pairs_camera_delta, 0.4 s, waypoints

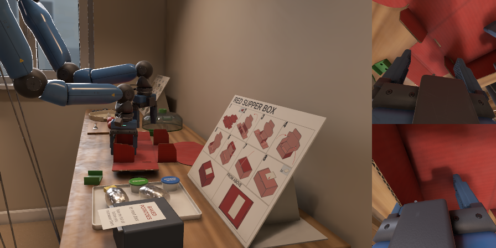R -241 106 1210, -5 98 19, 99 2 16, 74. L -175 -5 1335, -1 97 24, -64 18 -75, 88. Base. Camera 359, 4 -98 -19

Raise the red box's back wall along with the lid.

R: position x=+0 y=+11 z=+2 rotation rx=-0.2 ry=-0.5 rz=+2.2 grip=+1 | L: position x=+60 y=+2 z=+12 rotation rx=-0.1 ry=+40.2 rz=+3.0 | base forward=+0 left=+0 turn_left=+0.0
